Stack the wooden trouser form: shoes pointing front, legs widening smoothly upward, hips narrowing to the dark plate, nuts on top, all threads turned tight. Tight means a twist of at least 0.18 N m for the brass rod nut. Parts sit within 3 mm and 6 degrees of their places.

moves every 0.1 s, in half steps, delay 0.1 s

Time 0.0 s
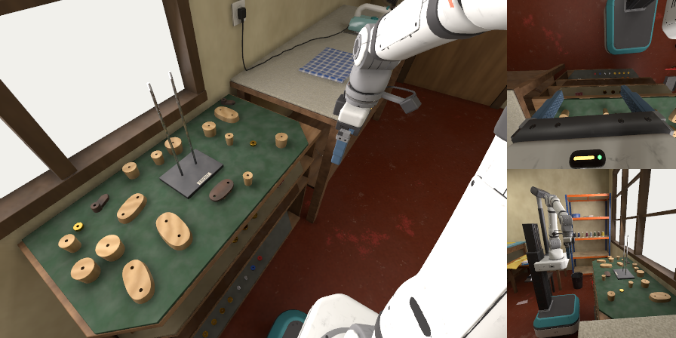C549 R554607354500600499446499416110e545503274

hold
B500500498
B500500492
B500500483
B500500470
R503500500 B500500459
B500500447
B501500436
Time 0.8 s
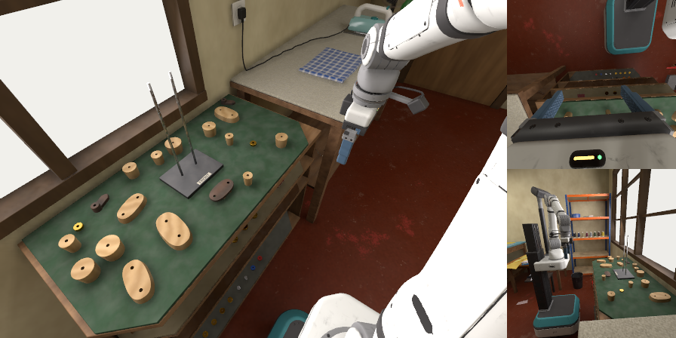C549 R559606354500600499443499418110e546503274

B500500426
B500500416
R503500500 B500500407
B501499398
B501499392
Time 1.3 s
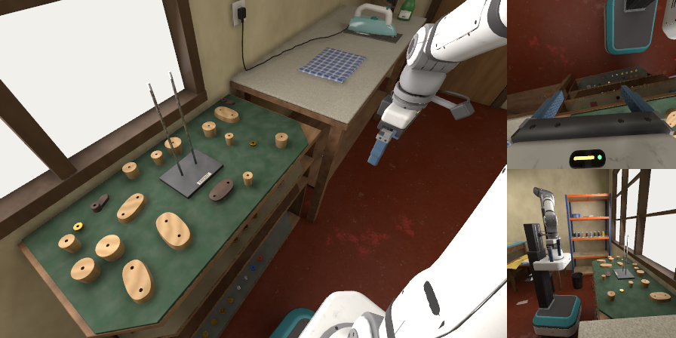C549 R580606351500600499429499429110e553503274

B500500385
R500498497500502500500 B500499379
B502498375
R502504504 B500501375
B498501373
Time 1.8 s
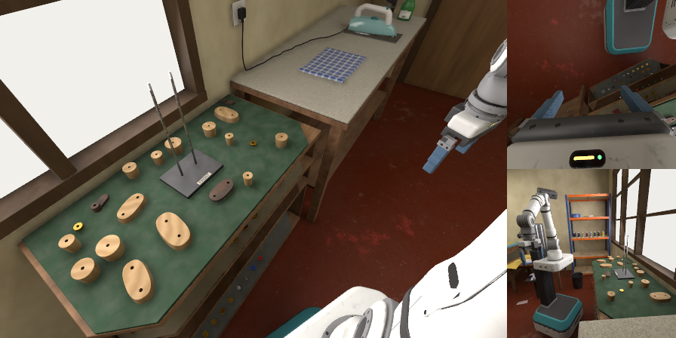C549 R611607341499600499412499452110e563503274

B501497377
B500498379
B497502384
B500497391
B500496396
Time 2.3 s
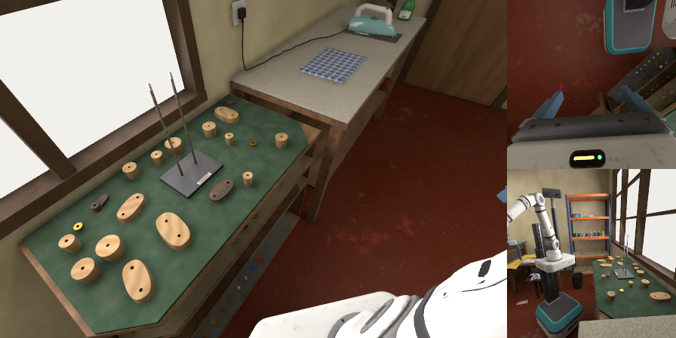C549 R639606315499600500401499483110e574503269

B498501404
B500498408
B501496415
R509508508 B499500425
B499499431
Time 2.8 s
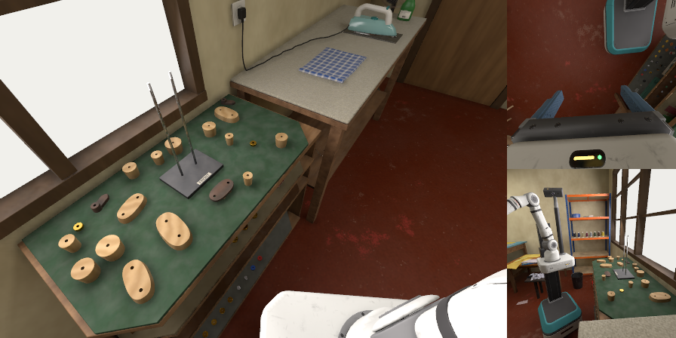C549 R659607292498600499400499510110e582503263

B501497442
R509506508 B500499451
B499499459
B499498470
R504504504500498500500 B499498480
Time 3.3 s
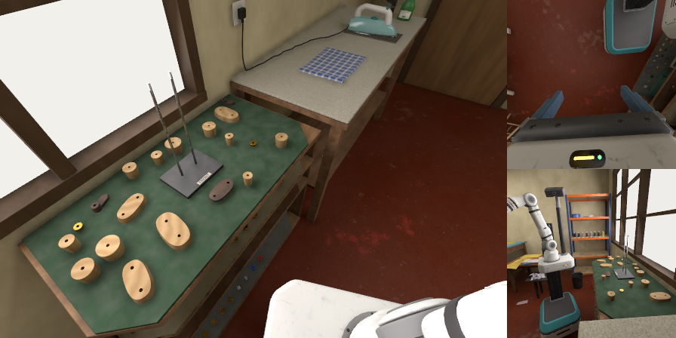C549 R664606275499600500403499525110e585503259

B504498487
B515498492
B528498497
B538500505
R499500504 B545501508
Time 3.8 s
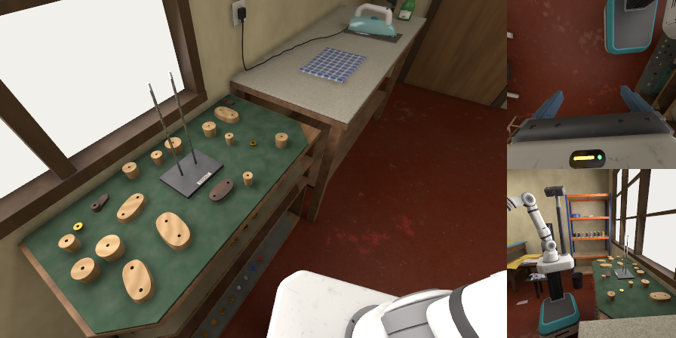C549 R668607275499600500404499529110e588503262

B549501508
B550502508
B547502508
B540502508
B530502508
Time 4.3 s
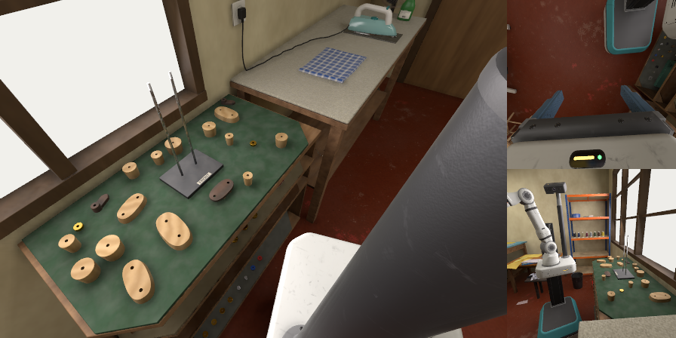C549 R675607298499600500404499529110e595503285

B518502508
B508502509
B502503512
B502503519
R499500501 B504503529
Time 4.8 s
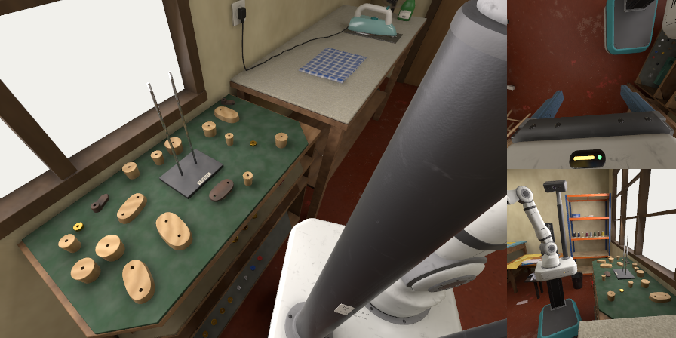C549 R677607307499600500404499527110e597503293

B506503540
R500500503 B507503551
B508503562
R499500501 B509504572
B510504581
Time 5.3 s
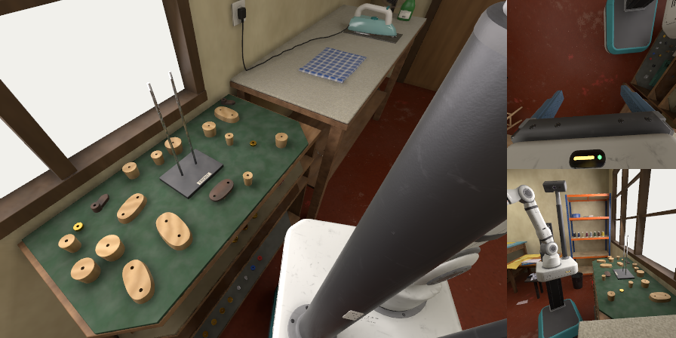C549 R674606321499600500402499518110e595503299

R499500501 B511504590
B513504597
B513504604
B514505610
R499500501500498500500 B514505614
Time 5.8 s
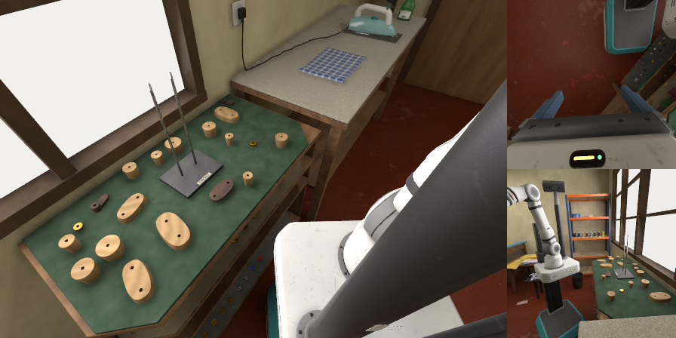C549 R661607351499600500400499495110e590503312

B514505619
B515507619
B515506618
B514505616
B516509610
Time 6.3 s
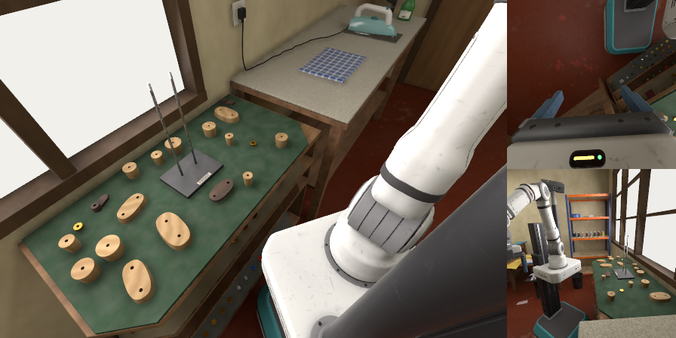C549 R633606385500600499407499463110e579503325

B515508601
B510504592
B510509586
B510511578
R496498499 B507508573
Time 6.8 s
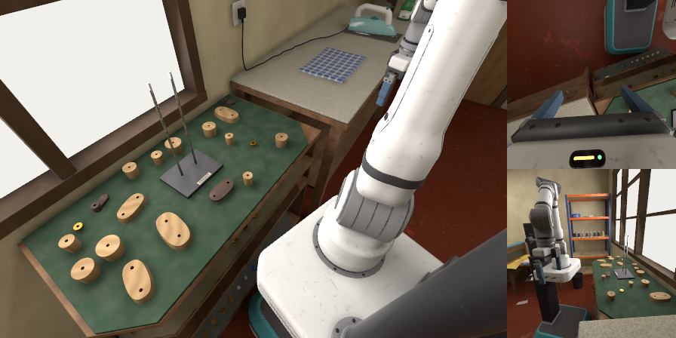C549 R597607409499600499423499436110e562503335

B508511568
B508513557
B505510547
B503511542
R503500500500502500500 B502513533
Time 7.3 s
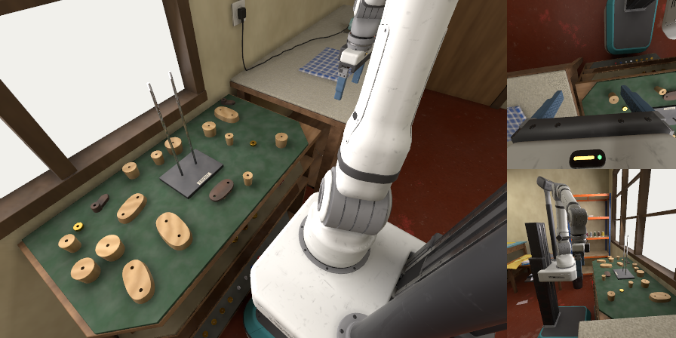C549 R570606418500600499438499422110e552503339

B500512527
B499512519
hold
R499500499
hold
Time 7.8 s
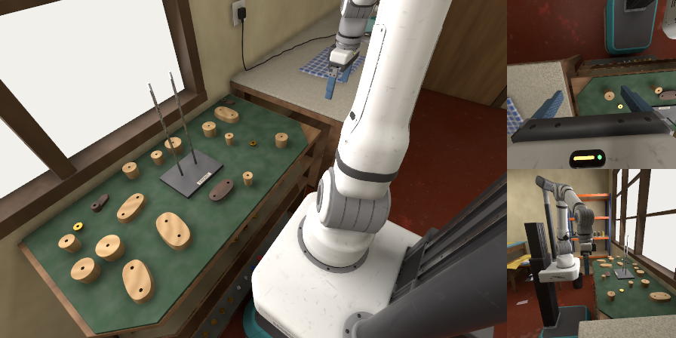C549 R563606419500600499442499419110e549503339

hold
hold
hold
hold
R474512519496522496460 B500500500
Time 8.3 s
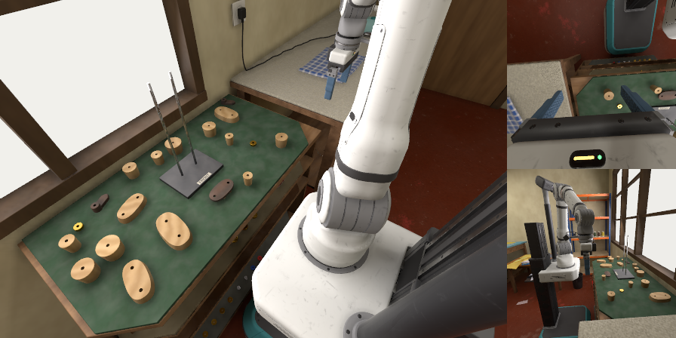C549 R562607419500600499442499418110e549503339

R449526540493544490460
R427538558488560489460
R424540561485564489460
R424538558484568491460
R423538559486568492460
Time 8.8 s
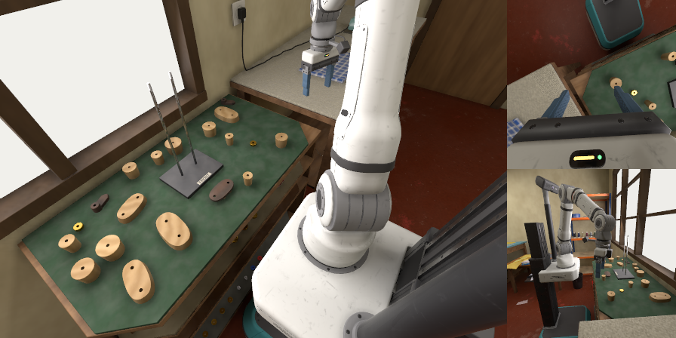C549 R549614430506599489414500449081e545508353

R421540561486568495465
R421540561483566498500
R421540561482566499500
R420538559482568502500
R421538558483568503500
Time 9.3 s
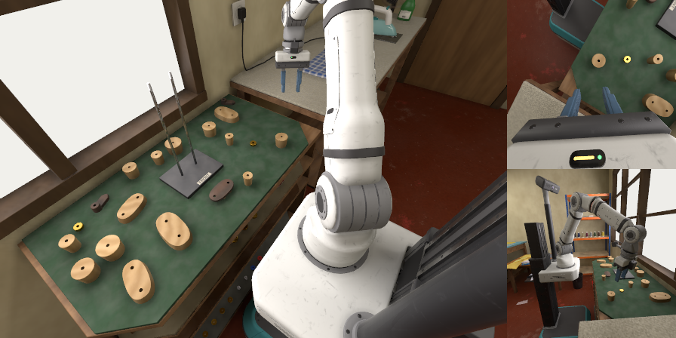C549 R529624446499596472400501505041e538523377

R421538561483568506500
R421538561485566508500
R420538562486568509500
R420538562486568512500
R420538562488568513500
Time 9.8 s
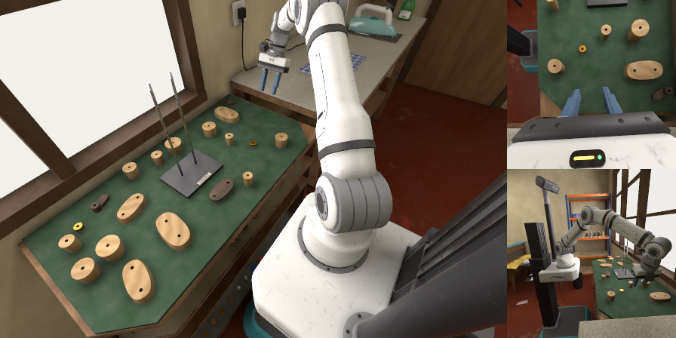C549 R509633461476591466419501559041e534543394

R420538562489568515500
R420536562491568516500
R420536565494568519500
R422536566496568519500
R422536566498568520500
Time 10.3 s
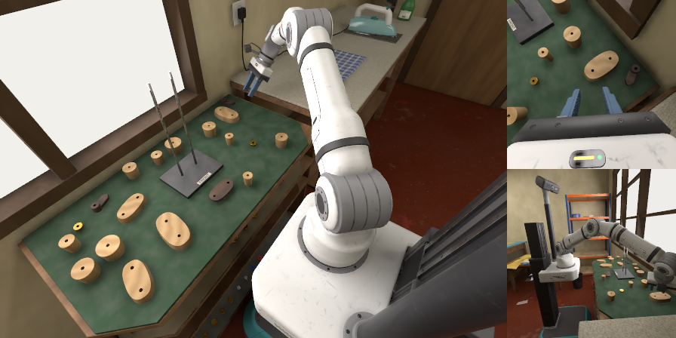C549 R489643476449583479464501593041e531558402

R422536566499568518500
R423538568501568520500
R424534566502568518500
R437530556505560515500
R451524544506546511500
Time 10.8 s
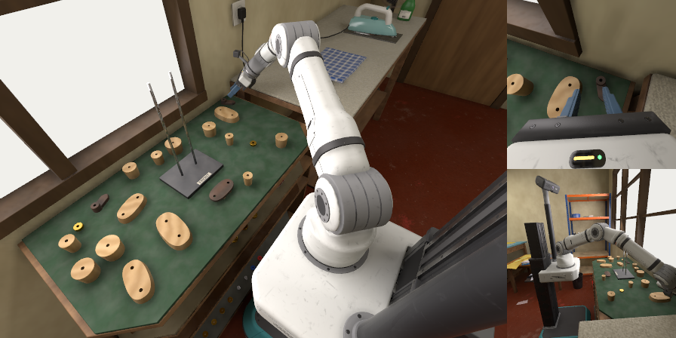C549 R469653492434574513521502598041e526565404

R474512528504528507500
hold
hold
hold
hold
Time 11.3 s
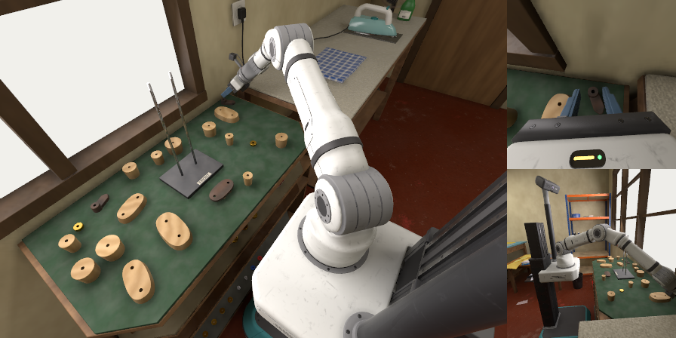C549 R464655497434571525537501593041e522566404

hold
hold
R500498500
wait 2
R488524507500502500500
R476550514
R468566514500502500500
R472554512500502500477
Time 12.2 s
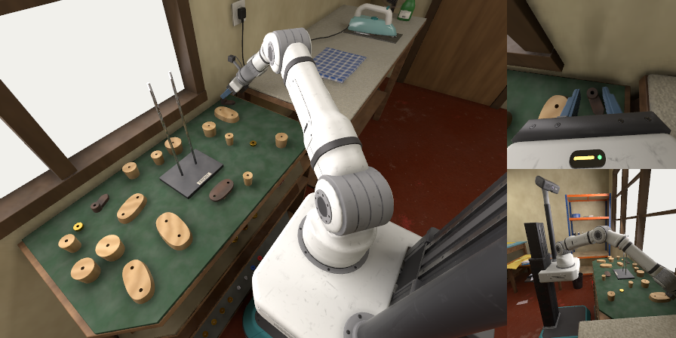C549 R462659498434571526537501593041e520571405

R483532506
R493514504
R499502501
hold
hold
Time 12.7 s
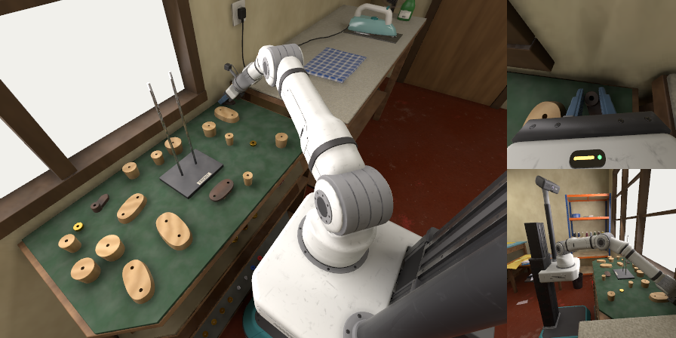C549 R458667500435571526538501593027e518579406

hold
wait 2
R508466491500498500500
R515434478500490500500
R524416451500470500500
R527428421499448499500
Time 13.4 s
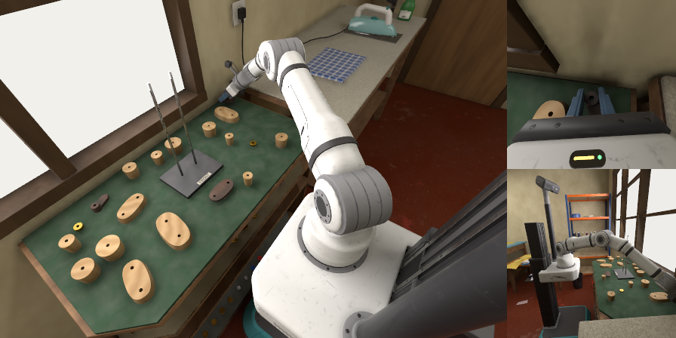C549 R459661498434571525536500593026e519573405

R528442406500434500500
R531446397500428500500
R532450393499424499500
R532450393499424499500
R532452393497424500500
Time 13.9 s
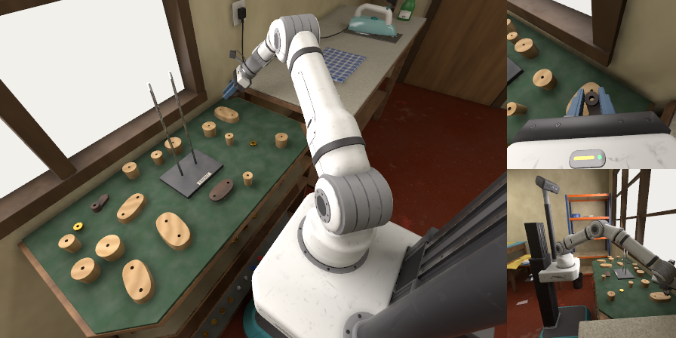C549 R466646476430571489484500599026e525560402

R533452394497424500500
R533452394499422499500
R533450394500422500500
R533452397499424499500
R534454406499424499500
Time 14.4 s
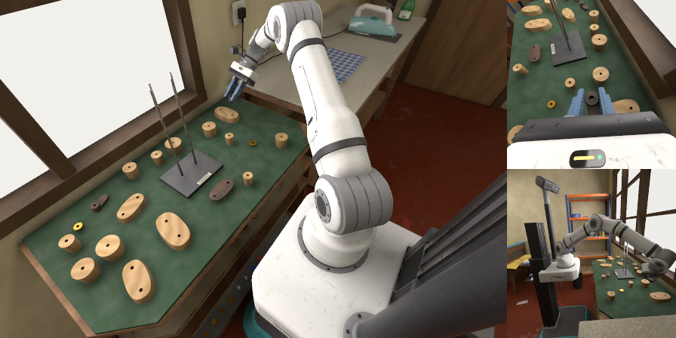C549 R474634450451571449428500570026e523552398

R530456416499424499500
R526458426499424499500
R523460437499424499500
R521462446499424499500
R517466458499424499500
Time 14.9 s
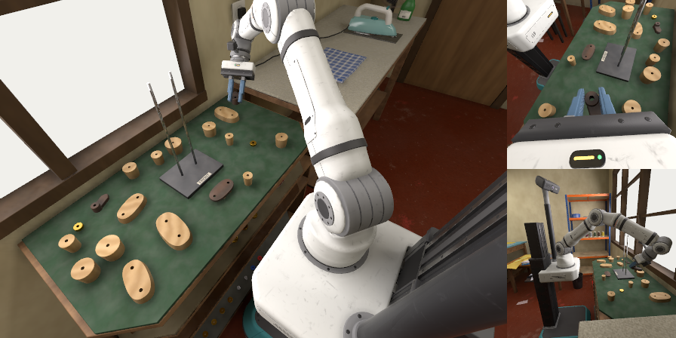C549 R482623430491571430401501513026e516544391

R516468468500424500500
R513472480500424500500
R511472485500424500500
R508474488499426499500
R508472491499426499500
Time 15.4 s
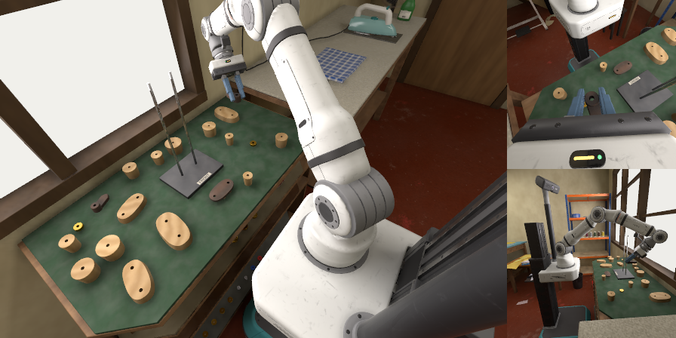C549 R486615423535570439413500450026e506539382

R508474491501426499500
R508474491501426499500
R507474490500426500500
R507472493500426500500
R507472493500426500500
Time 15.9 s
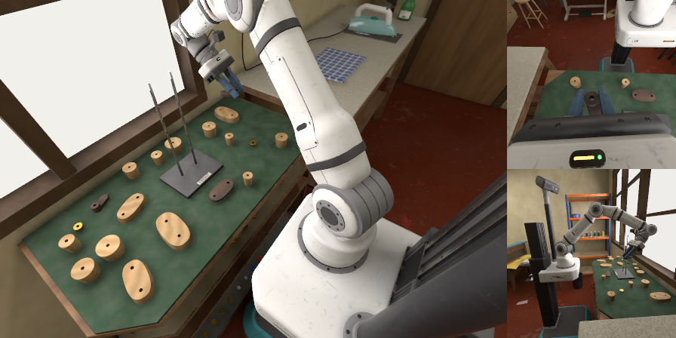C549 R488609420566570472460500408026e501530369

R505472491500426500500
R504474493500426500500
R504474493500428500500
R500472492500428500500
R494470489500428500500
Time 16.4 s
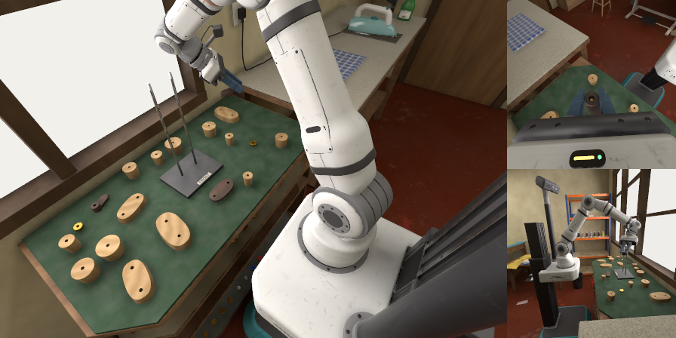C549 R489602419570570517524500403026e505516351

R484468488500426500500
R475466485499426501500
R464462483499426501500
R454458479500428500500
R441454478500428500500
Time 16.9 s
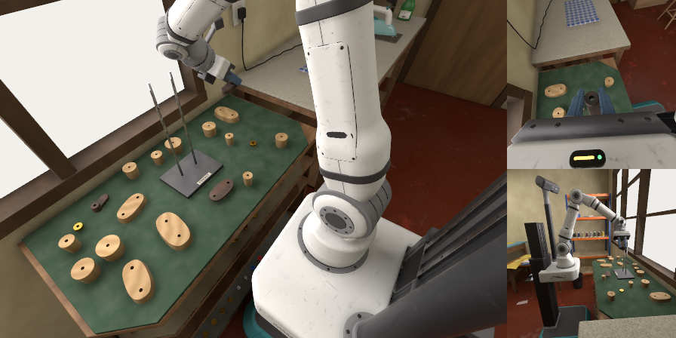C549 R484594416546570554577499436026e519505333

R430452475500426500500
R421450473499426501500
R416448470499426501500
R411446469499426501500
R408446469501426501500
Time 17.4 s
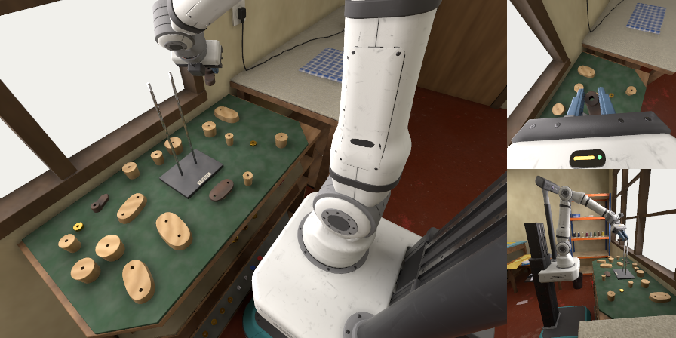C549 R466582409505571570600499495026e533500320

R411448469501428501500
R416456470499432501500
R431480477499444501500
R451502485499460501500
R474510492500478500500
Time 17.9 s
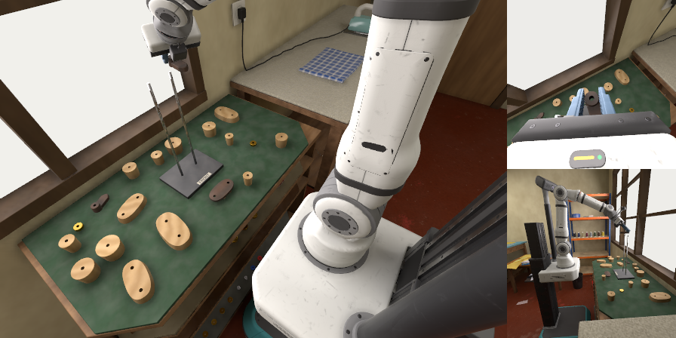C549 R446572402465571561586499551026e539499316

hold
hold
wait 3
R500500500
R499502499
hold
